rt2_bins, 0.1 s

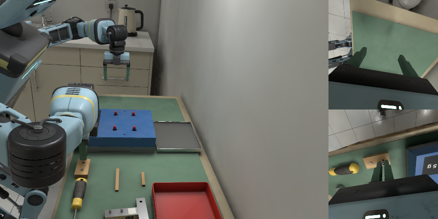R 357 -170 856, 0 0 -100, 1 100 0, 8. L 453 324 940, 1 0 -100, 100 -1 1, 90. Base. Camera 463 -920 1393, 17 89 -43, 99 -14 9

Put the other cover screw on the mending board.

0 128 128 126 128 128 128 255 128 128 128 128 128 128 47 128 128 128
